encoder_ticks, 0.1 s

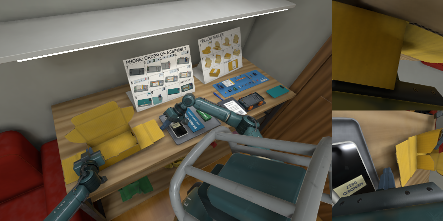R joints 64 39 -63 85 101 -71 36, 525 -102 29, 2 65 -76, -1 76 65, 0. L joints 67 68 -86 120 12 -49 88, 549 268 48, 88 -8 -46, 1 99 -14, 2. Torso joints 258. Base. Camera 64 186 792, 55 -36 -75, -48 -87 6
2780,2496,1332,3014,3194,1235,2458,0,2813,2822,1073,3416,2186,1495,3046,2,258,0,0,2048

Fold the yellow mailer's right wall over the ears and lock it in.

2798,2464,1328,3019,3179,1235,2500,1,2812,2806,1067,3416,2169,1459,3030,0,258,0,0,2048
